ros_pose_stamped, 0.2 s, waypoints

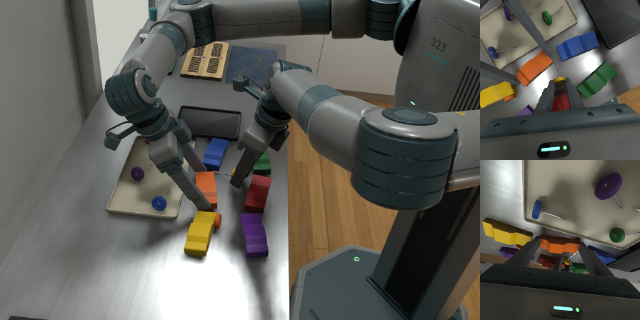R 534 -213 838, -45 21 -87, -42 -91 0, 99. L 447 -200 843, 15 -24 -96, -84 -54 0, 28. Camera 893 416 1491, -46 -64 -62, -85 53 8
right_pose: {position: {x: 0.5343, y: -0.2129, z: 0.8383}, orientation: {x: -0.944, y: 0.207, z: 0.253, w: 0.054}}
right_gripper: {position: 0.0988}
left_pose: {position: {x: 0.4466, y: -0.2003, z: 0.8428}, orientation: {x: 0.868, y: -0.475, z: 0.124, w: 0.068}}
left_gripper: {position: 0.0284}

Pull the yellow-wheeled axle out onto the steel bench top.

right_pose: {position: {x: 0.5344, y: -0.2130, z: 0.8385}, orientation: {x: -0.943, y: 0.207, z: 0.253, w: 0.054}}
right_gripper: {position: 0.0869}
left_pose: {position: {x: 0.4463, y: -0.2005, z: 0.8408}, orientation: {x: 0.868, y: -0.475, z: 0.125, w: 0.068}}
left_gripper: {position: 0.0169}
